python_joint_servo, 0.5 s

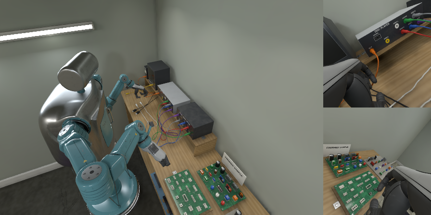R joints 121 63 -116 137 59 -94 132, 436 -300 1022, 17 12 -98, 58 -82 0, 11, tips 17 28 106, 18 66 108, 7 43 74. L joints 1 14 45 131 45 -98 -2, 361 412 918, 11 -25 -96, -98 -21 -5, 15, tips 17 -26 107, 17 -69 108, 6 -44 74. Torso joints 306. Base. Camera 397 -780 1743, 8 78 -62, 99 -14 -4
right.servo_j([2.117, 1.099, -2.019, 2.397, 1.022, -1.646, 2.312])
right.gripper.move(0.011)
right.move_thumb(0.017, 0.028, 0.106)
right.move_index(0.018, 0.066, 0.108)
right.move_middle(0.007, 0.043, 0.074)
left.servo_j([0.021, 0.252, 0.791, 2.291, 0.779, -1.713, -0.036])
left.gripper.move(0.015)
left.move_thumb(0.017, -0.026, 0.107)
left.move_index(0.017, -0.069, 0.108)
left.move_middle(0.006, -0.044, 0.074)
torso.move(0.306)
base.move(0.000, 0.000, 0.000)

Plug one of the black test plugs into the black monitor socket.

right.servo_j([2.119, 1.099, -2.018, 2.397, 1.024, -1.648, 2.311])
right.gripper.move(0.012)
right.move_middle(0.007, 0.043, 0.073)
left.servo_j([-0.108, 0.489, 0.603, 2.003, 1.288, -1.706, -0.547])
left.move_index(0.016, -0.068, 0.108)
left.move_middle(0.007, -0.043, 0.074)
